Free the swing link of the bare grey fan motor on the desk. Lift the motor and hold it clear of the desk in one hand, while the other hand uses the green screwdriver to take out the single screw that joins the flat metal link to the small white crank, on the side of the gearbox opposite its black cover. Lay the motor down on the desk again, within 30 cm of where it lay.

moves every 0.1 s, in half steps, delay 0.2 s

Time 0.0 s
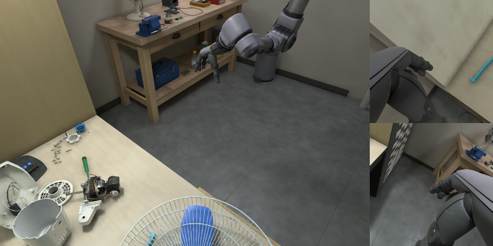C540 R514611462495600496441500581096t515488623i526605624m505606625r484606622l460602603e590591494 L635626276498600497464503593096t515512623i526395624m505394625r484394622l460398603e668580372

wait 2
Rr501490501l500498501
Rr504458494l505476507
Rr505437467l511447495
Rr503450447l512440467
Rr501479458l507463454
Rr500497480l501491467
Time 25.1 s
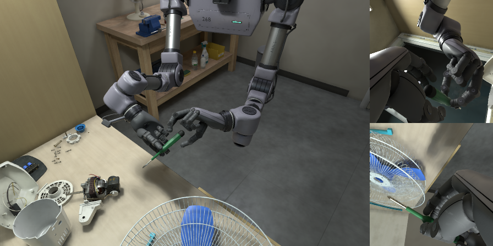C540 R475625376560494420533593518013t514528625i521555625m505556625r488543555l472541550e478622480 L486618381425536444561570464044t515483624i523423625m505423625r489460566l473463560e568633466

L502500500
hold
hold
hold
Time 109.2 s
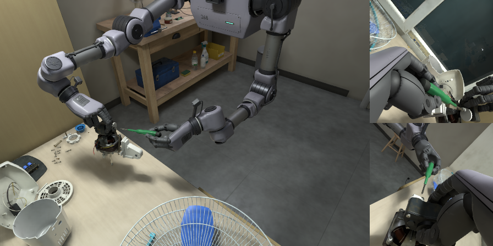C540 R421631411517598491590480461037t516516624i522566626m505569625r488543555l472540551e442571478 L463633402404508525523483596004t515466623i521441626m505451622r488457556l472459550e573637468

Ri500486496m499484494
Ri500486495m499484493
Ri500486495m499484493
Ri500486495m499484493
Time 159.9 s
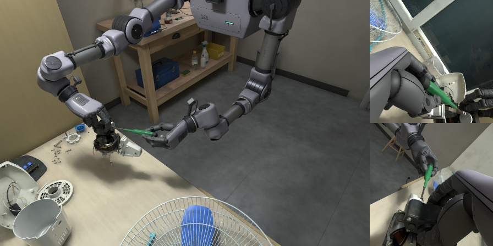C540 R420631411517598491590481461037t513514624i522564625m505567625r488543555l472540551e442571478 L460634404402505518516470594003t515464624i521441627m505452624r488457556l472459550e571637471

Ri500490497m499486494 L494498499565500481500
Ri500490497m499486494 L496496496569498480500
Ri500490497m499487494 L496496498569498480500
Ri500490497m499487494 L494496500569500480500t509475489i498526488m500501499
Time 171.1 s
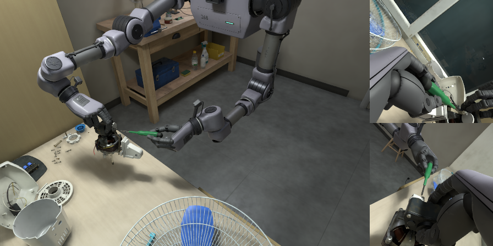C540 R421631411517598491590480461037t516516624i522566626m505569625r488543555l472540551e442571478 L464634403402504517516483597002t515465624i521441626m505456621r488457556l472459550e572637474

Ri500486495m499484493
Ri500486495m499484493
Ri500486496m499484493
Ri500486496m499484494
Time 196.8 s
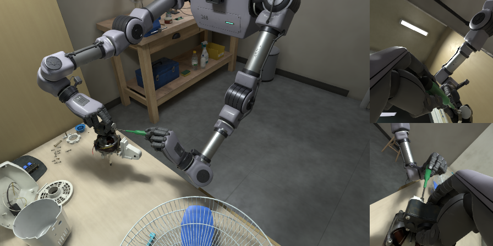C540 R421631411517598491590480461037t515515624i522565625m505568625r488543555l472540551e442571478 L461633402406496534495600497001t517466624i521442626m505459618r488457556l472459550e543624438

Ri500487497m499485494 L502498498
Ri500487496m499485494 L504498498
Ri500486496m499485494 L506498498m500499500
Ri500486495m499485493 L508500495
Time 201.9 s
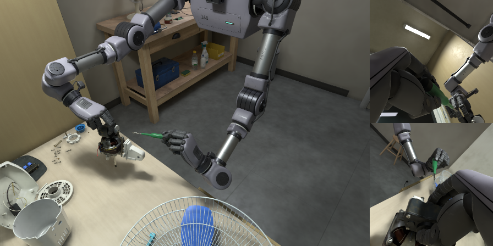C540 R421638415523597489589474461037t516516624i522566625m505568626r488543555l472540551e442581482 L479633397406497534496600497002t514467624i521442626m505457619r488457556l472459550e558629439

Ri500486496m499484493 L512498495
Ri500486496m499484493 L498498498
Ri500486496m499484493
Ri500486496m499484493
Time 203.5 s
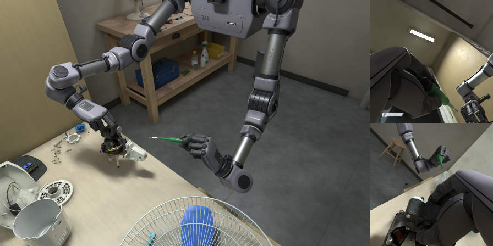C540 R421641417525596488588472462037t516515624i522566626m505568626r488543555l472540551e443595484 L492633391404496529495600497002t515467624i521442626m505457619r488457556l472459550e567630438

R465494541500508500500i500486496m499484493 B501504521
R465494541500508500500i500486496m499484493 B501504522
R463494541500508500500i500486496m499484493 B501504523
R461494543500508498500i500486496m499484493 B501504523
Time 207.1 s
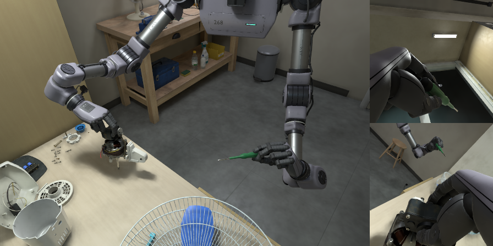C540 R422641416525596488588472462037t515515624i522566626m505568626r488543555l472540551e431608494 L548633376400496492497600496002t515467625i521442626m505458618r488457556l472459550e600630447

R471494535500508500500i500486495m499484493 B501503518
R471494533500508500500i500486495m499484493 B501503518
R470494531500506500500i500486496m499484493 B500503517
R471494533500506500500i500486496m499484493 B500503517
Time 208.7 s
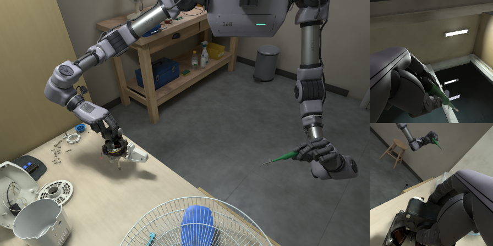C540 R423641415526596489589472463037t516516624i522566626m505568625r488543555l472540551e420590498 L578633376404496473498600495002t515467625i521442626m505458619r488457556l472459550e615630455

R487492511500502500500i500486496m499484493 B500501506
R491494509i500486495m499484493 B500501505
R492494505500502500500i500486495m499484493 B500501503
Ri500486496m499484493 B500501502
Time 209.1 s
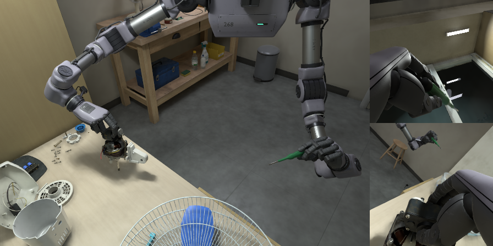C540 R423641415526596489589472463037t516516624i522566626m505568625r488543555l472540551e419587498 L581633377404496471498600495002t515467625i521442626m505458619r488457556l472459550e616630457

Ri500486496m499484493
R498494500i500486496m499484493
Ri500486496m499484493
Ri500486496m499484493
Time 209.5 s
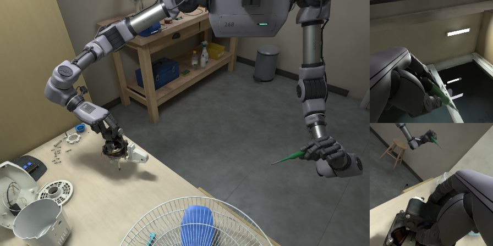C540 R424641414525596489589472463037t516515624i522566626m505568625r488543555l472540551e419586498 L582633377405496471498600495002t515467625i521442626m505458619r488457556l472459550e617630457

Ri500486496m499484493
Ri500486496m499484493
Ri500486496m499484493
Ri500486496m499484493
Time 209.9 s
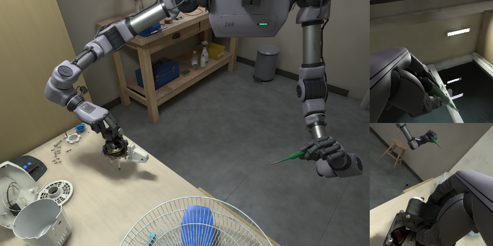C540 R423641414525596489589472463037t516516624i522566626m505568625r488543555l472540551e419586498 L582633377404496471498600495002t515467625i521442626m505458619r488457556l472459550e617630457

Ri500486495m499484493
Ri500486495m499484493
R498500498i500486496m499484493
Ri500486496m499484493
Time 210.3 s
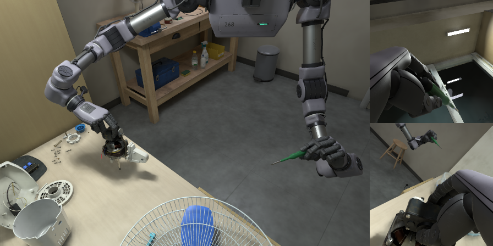C540 R423641414525596489589472463037t516515624i522566626m505568625r488543555l472540551e419586498 L582633377404496471498600495002t515467625i521442626m505458619r488457556l472459550e617630457

R496496496498504500500i500486496m499484493
R492492495498510498500i500486496m499484493
R487494493495514492500i500486496m499484493
R485496489491516489500i500486496m499484493
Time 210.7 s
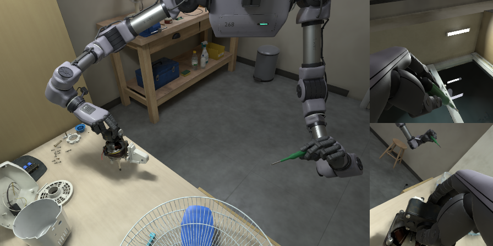C540 R423641414525596488588472461037t516515624i522566626m505568625r488543555l472540551e419586499 L582633377404496471498600495002t515467625i521442626m505458619r488457556l472459550e617630457

R485496489491518489500i500486496m499484493
R485496489491520489500i500486496m499484493 Lm500501499
R485494487491522493500i500486495m499484493
R485494485494524499500i500486495m499484493
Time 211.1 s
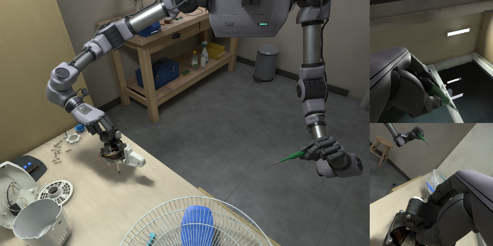C540 R421642412530593479580463452037t516515624i522566626m505568625r488543555l472540551e418584501 L582633377404496471498600495002t515467625i521442626m505458619r488457556l472459550e617630457

R483494485496524502500i500486496m499484493
R485496485496524502500i500486496m499484493
R485496485494524502500i500486496m499484493
R485494485494524502500i500486496m499484493
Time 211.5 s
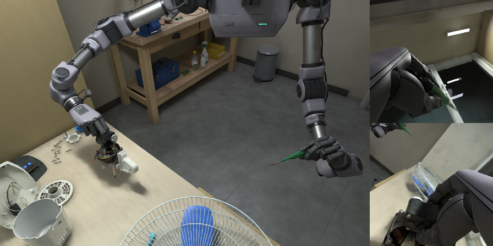C540 R417642408526592470570461440037t516515624i522566626m505568625r488543555l472540551e416579504 L582633377404496471498600495002t515467625i521442626m505458619r488457556l472459550e617630457

R483494485496524502500i500486496m499484493
R485496483496524502500i500486496m499484493
R485496483496526502500i500486496m499484493
R485496483496526502500i500486496m499484493
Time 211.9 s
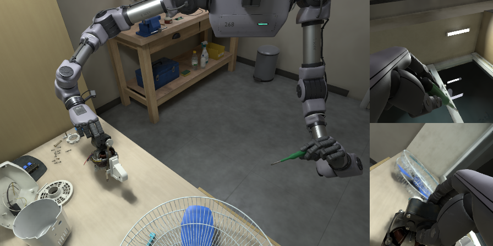C540 R414642405518591464558460429037t516515624i522566626m505568625r488543555l472540551e414573506 L582633377404496471498600495002t515467625i521442626m505458619r488457556l472459550e617630457

R483496483496524502500i500486496m499484493
R484494481496524502500i500486496m499484493
R484494481496524502500i500486496m499484493
R484496481498524502500i500486496m499484493
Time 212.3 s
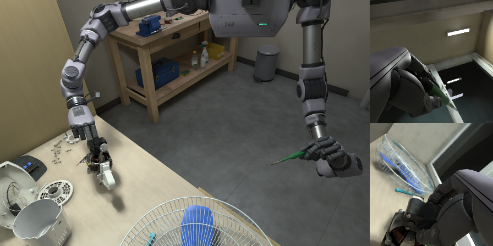C540 R411642402509591459544460420037t516515624i522566626m505568626r488543555l472540551e413568507 L582633377404496471498600495002t515467625i521442626m505458619r488457556l472459550e617630457

R487498485498522502500i500486496m499484493
R489498487498518502500i500486496m499484493
R487500487498516504500i500486495m499484493
R491496487498514502500i500486495m499484493
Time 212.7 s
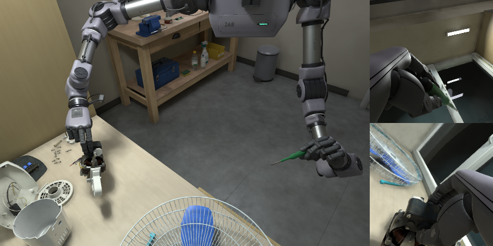C540 R407643399500591458530460414037t516515624i522566626m505568626r488543555l472540551e413568508 L582633377404496471498600495002t515467625i521442626m505458619r488457556l472459550e617630457

R495494486496512500500i500486496m499484493
R495494486494512500500i500486496m499484493
R495496488494512500500i500486496m499484493
R489502489494516502500i500486496m499484493
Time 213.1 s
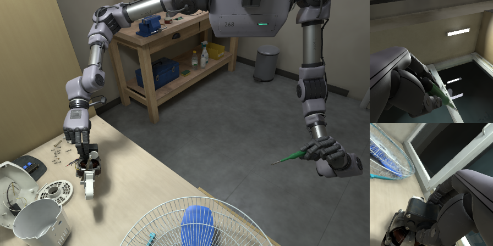C540 R406643396496590458522460411037t516515624i522566626m505568626r488543555l472540551e416578512 L582633377404496471498600495002t515467625i521442626m505458619r488457556l472459550e617630457

R485510485494520502500i500486496m499484493
R491522487494518502500i500486496m499484493
R499532488496510504500i500486496m499484493
R511530489501504510500i500486496m499484493
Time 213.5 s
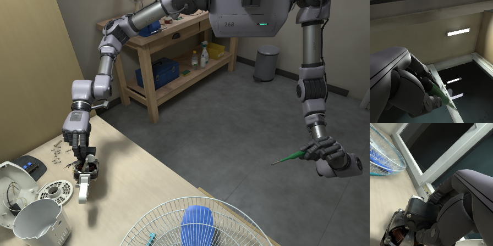C540 R404645394490589456511457410037t516515624i522566626m505568626r488543555l472540551e424594513 L582633377405496471498600495002t515467625i521442626m505458619r488457556l472459550e617630457

R527514486505504518500i500486496m499484493
R539506483510504521500i500486496m499484493
R545508480510502523500t502533491i500486496m499484493
R542510478512502521500i500486496m499484493
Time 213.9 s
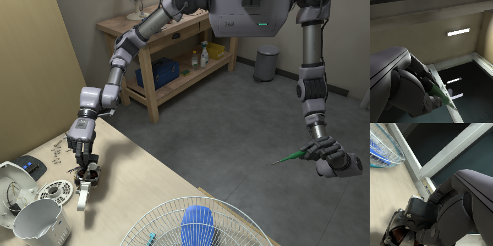C540 R407651392480589459511461409037t516516624i522566626m505568626r488543555l472540551e433607511 L582633377405496471498600495002t515467625i521442626m505458619r488457556l472459550e617630457

R540510477515502517500i500486496m499484493
R536510475517500515500i500486495m499484493
R532510473519498514500i500486495m499484493
R526510474519498512500i500486495m499484493
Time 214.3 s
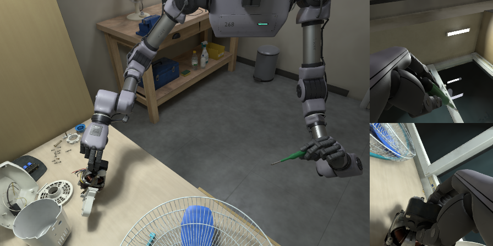C540 R417654387466589469515473405037t516516624i522566626m505568625r488543555l472540551e446620503 L582633377405496471498600495002t515467625i521442626m505458619r488457556l472459550e617630457

R522508478517500509500i500486496m499485494
R521508482515500509500i500486496m499485494
R519508484513500509500i500486496m499485494
R519510484513500507500i500485496m499484494
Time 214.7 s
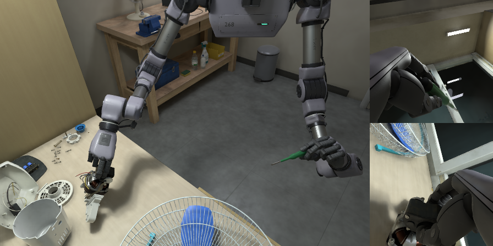C540 R422657383459589482517488402037t516516624i522566625m505568625r488543555l472540551e456626491 L582633377405496471498600495002t515467625i521442626m505458619r488457556l472459550e617630457

R519510484515498507500i500485496m499484494
R517508487515498507500i500485496m499484494
R513506489510500505500i500485495m499484493
R509502493506500503500i500485495m499484493
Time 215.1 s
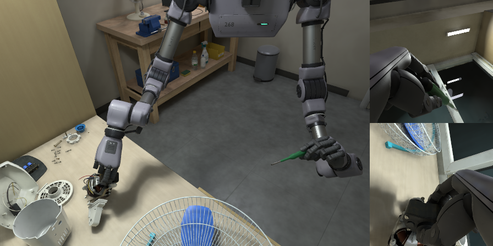C540 R426660380453588490519499402037t515516624i522566626m505568625r488543555l472540551e464629483 L582633377405496471498600495002t515467625i521442626m505458619r488457556l472459550e617630457

R504498498i500485495m499484494
Ri500486495m499485494
Ri500486495m499485494
Ri500486496m499485494
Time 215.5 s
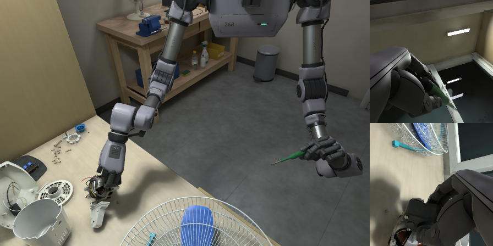C540 R427661379451587494519503402037t515516624i522566626m505568625r488543555l472540551e467629481 L582633377404496471498600495002t515467625i521442626m505458619r488457556l472459550e617630457

Ri500485496m499485494
Ri500485496m499485494
Ri500485495m499484494
Ri500485495m499484494
Ri500485495m499484494
Rt503533491i500485495m499485494
Ri500485495m499485494
Ri500485495m499485494
Ri500485495m499485494 Lt504481494m500499500
Ri500485495m499485494
Ri500485495m499485494
Ri500485495m499485494
Ri500485495m499485494
Ri500485495m499485494
Ri500485495m499485494
Ri500485495m499485494
Ri500485495m499485494
Ri500485495m499485494
Ri500485495m499485494
Ri500485495m499485494
Ri500485495m499485494
Ri500485495m499485494
Ri500485495m499485494
Ri500485495m499485494
Ri500485495m499485494
R502498500i500485495m499485494
R510500505498500500500i500485495m499485494
R521504512494500502500i500485495m499485494
R534508521490498505500i500485495m499485494
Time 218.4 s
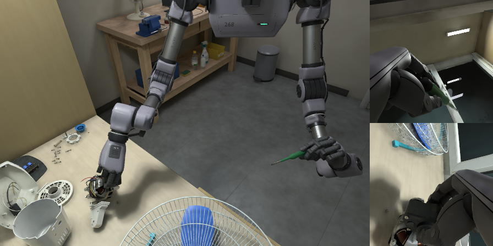C540 R427661379451587493519503402037t515516624i522566626m505568625r488543555l472540551e467629482 L582633377404496471498600495002t515467625i521442626m505457618r488457556l472459550e617630457

R542512527490498505500i500485496m499485495
R544514528490498505500i500485495m499485495
R544514526488498505500i500485495m499485495
R542516527489498507500i500485495m499485494
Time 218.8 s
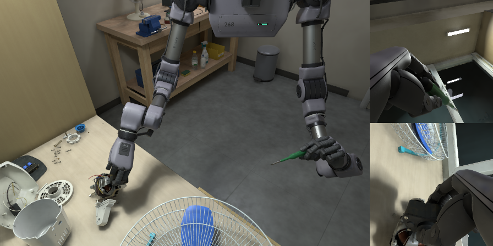C540 R435663384448584487520497402037t515516624i522567626m505568625r488543555l472540551e475633491 L582633377404496471498600495002t515467625i521442626m505457618r488457556l472459550e617630457

R542518527489500507500i500485495m499485494
R544520524488500505500i500485495m499485494
R544520522488498505500i500485495m499486495
R542524525487498509500i500485495m499486495
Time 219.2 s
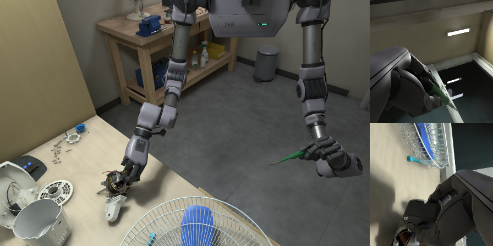C540 R444668389444580479521490403037t515516624i522566626m505568625r488543555l472540551e485636501 L582633377404496471498600495002t515467625i521442626m505457618r488457556l472459550e617630457

R536524523485500513500i500485495m499486495
R528520520485500515500t504533491i500485495m499486495
R519516514483500517500i500485495m499486495
R515518511486498519500i500485495m499486495
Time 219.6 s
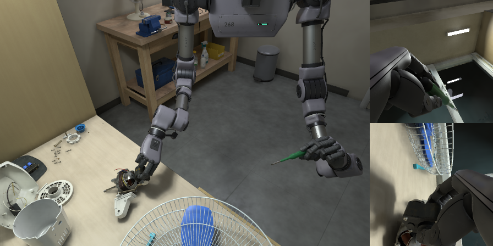C540 R453673394437572471523482405037t515516624i522566626m505568625r488543555l472540551e495637509 L582633377404496471498600495002t515467625i521442626m505457618r488457556l472459550e617630457

R517520509490498521500i500485495m499486495
R519522506492498521500i500485495m499486495
R518522503494498521500i500485495m499486495
R514520503496498520500i500485495m499486495
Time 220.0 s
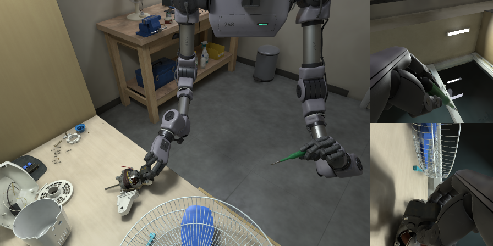C540 R456676396427558464527477407036t515516624i522566626m505568625r488543555l472540551e492636514 L582633377404496471498600495002t515467625i521442626m505457618r488457556l472459550e617630457

R512516501495498516500i500485495m499486495
R508512499495500512500t505533491i500485495m499486495
R506508500497500508500i500485495m499486495
Ri500485495m499485495
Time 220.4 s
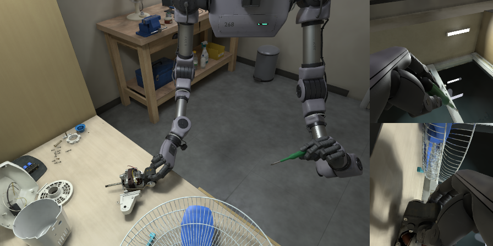C540 R459680397420545462532478408037t514516624i522566626m505568625r488543555l472540551e491636513 L582633377404496471498600495002t515467625i521442626m505457618r488457556l472459550e617630457

Ri500485495m499485495
Rt507533491i500485495m499485495
Ri500485495m499485495
Ri500485495m499485495
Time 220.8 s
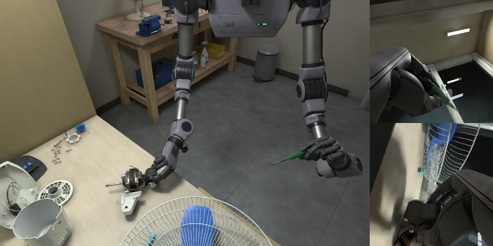C540 R459680396418543461532479408037t514516624i522566626m505569625r488543555l472540551e491636513 L582633377404496471498600495002t515467625i521442626m505457618r488457556l472459550e617630457

Rt504522496i500490497m499490497
Rt501505499i500498499m500497499
Rt500499500i500501500m500501500
hold
Rt501500500i500501500m500501500
Rt500500499i500501500m500501500
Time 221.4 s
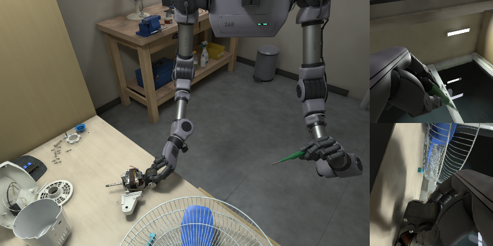C540 R460680397418543461532478408040t514514624i522568625m505570625r488543555l472540551e491636513 L582633377404496471498600495002t515467625i521442626m505457618r488457556l472459550e617630457

Rt500497500i500504500m500503500
Rt499496500i501509500m500507500r500498504l500499503
R500500500t500494500i501512500m500510500r500499505l500499504
Rt500492500i501513500m500511500r500500506l500499504
Rt500489500i501512500m500511500r500499506l500499505
